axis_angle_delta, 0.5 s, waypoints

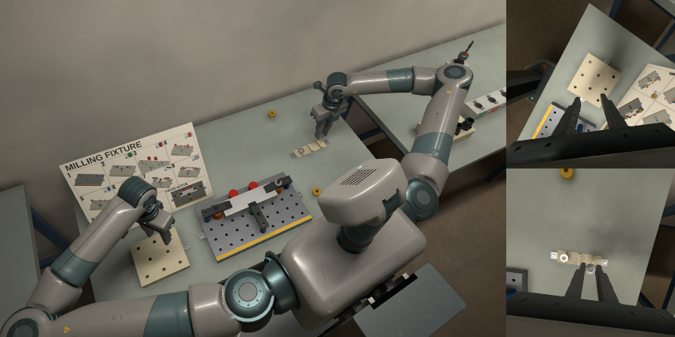R 524 -374 82, 1 0 -100, -9 -100 0, 25. L 405 348 158, 0 0 -100, 82 57 0, 48. Base. Camera -58 341 1136, 45 -31 -83, -51 -86 4

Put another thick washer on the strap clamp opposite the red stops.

right position: -5.4 12.4 6.5; rotation: -0.29 0.94 0.17 0.4; gripper: 0.0
left position: 0.0 0.0 0.0; rotation: -0.90 -0.44 0.05 0.1
base: 0.0 0.0 0.0
